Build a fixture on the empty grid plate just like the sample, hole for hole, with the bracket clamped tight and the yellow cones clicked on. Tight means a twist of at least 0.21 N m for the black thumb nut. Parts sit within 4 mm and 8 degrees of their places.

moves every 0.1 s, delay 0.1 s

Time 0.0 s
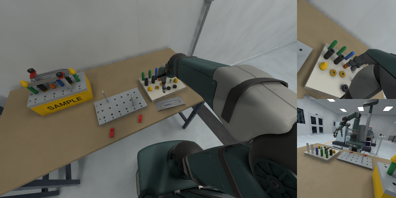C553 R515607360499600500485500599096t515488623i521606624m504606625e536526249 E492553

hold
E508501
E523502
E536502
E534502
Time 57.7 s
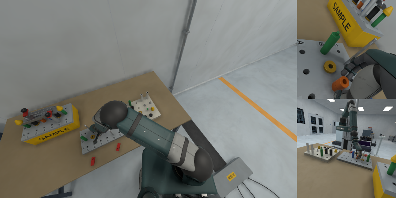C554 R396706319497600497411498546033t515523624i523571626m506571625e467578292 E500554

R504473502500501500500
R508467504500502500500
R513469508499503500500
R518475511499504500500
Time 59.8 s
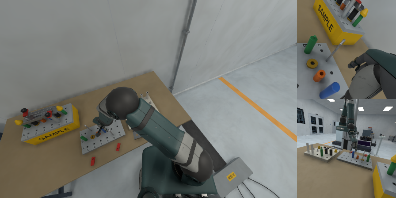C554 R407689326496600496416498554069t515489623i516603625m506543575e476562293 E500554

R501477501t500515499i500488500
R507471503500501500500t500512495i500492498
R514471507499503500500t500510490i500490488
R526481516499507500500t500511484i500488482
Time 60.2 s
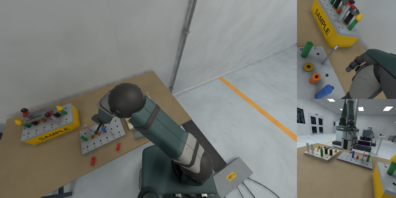C554 R410678327495600496417498556042t516508619i516586622m506544575e482554291 E500554

R538494523499510500500t500506490i501490485
R546504527499512501500t500505492i500498493
R548508529499513501500t500501499i500501501
R550510530498513500500t500505498i500497499m500500498
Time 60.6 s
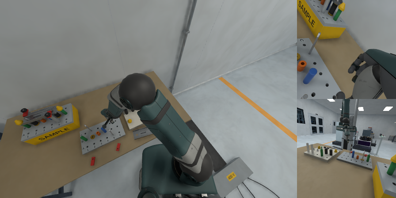C554 R427678337493600495427498569030t516516608i516578608m506544575e490551296 E500554

R550511531499514500500t499500500i500498499m500500499
R550512531499514501500t500503500i501495498m500500498
R550513530499514501500t500500499i500501500m500500501
R550514530499514501500
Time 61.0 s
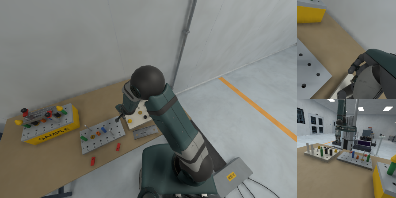C554 R447683350490599495443499582026t516518607i517574607m506544573e497551305 E500554

R551515530499515501500t500499499
R550517529499515501500
R547519528499514501500
R540527524499512500500
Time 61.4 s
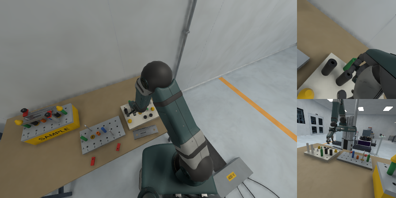C554 R467691361487599495462500592028t516518606i516576607m506544574e503555315 E500554

R531533519500509500500
R521531512500505500500
R512523507500503500500
R506513503
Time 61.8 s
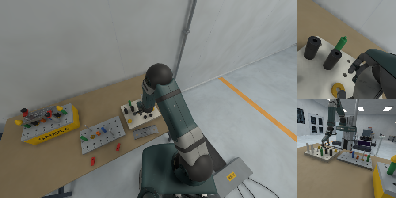C554 R476703366487599495471500596028t516517606i516576607m506544574e505565324 E500554

R503507501
hold
R501501500
hold
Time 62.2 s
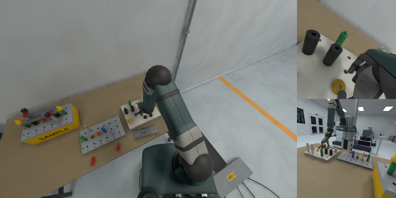C554 R477705367487599496471500596028t516517606i516576607m506544574e505567325 E500554

hold
R500509501
R499518501
R499522501
R500521501
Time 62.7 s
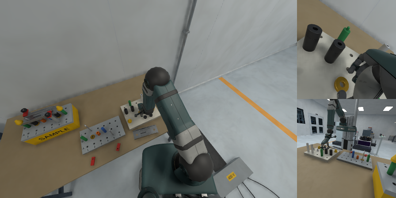C554 R476711367487599496471500596028t516517606i516576607m506544574e503573327 E500554

R500513500
hold
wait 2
Rt501504500i500495500
hold
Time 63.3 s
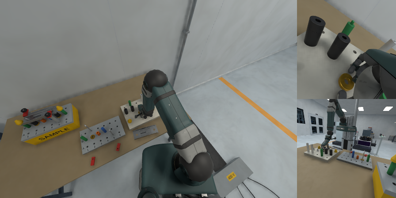C554 R476714367487599496471500596027t516518606i516576607m506544574e503575329 E500554

Rt501504500i501495500
Rt501503500i501495500
Ri500495500
Rt500501501i500495501
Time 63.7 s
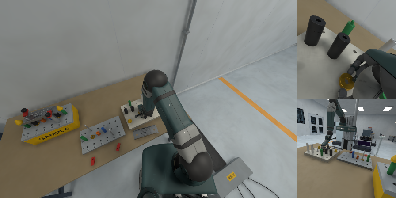C554 R476714367487599496471500596020t517521606i517569607m506544574e503575329 E500554

Rt499497501i500498501
Rt500501500i500499500m500500499
Rt500504499i500498498m500500497
R501502499
R500497500t500504500i500497499m500500497
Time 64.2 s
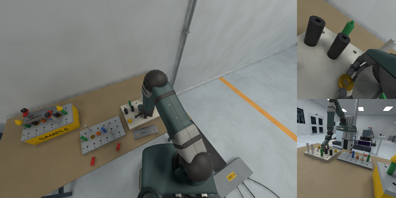C554 R476714367487599496471500596018t517523606i517567607m506544572e503575329 E500554

R500490500m500500497
R497480498500499500500
R493471495500498500500t500501499m500500497
R486466491501496500500t500500499i501497499m500500497
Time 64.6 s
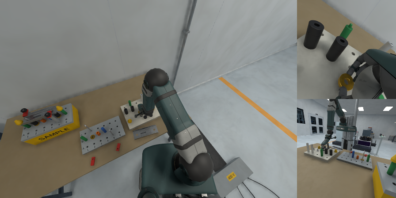C554 R475708367487599496470500595017t517524607i517568608m506544569e504568325 E500554

R478465486500494500500m500500498
R469469481500492500500
R461476476500490500500m500500501
R456483472500488500500
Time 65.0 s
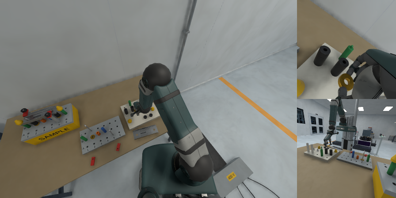C554 R465694360487599495461499592017t517523606i518568608m506544567e500558315 E500554

R454486471500488500500t500502499i500497499
R453487471499488500500
R452488470499488500500t500503499i500496499m500500499
R453490469500489500500m500501498
